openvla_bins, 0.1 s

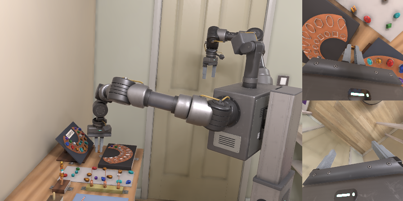R 366 -155 1970, -7 97 23, -62 14 -77, 110. L -256 239 1517, -7 97 23, -96 -1 -27, 11. Base. Camera 670, 7 -97 -23

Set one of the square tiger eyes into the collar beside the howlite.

128 128 128 128 128 128 255 141 125 141 128 122 128 0 128 128 128
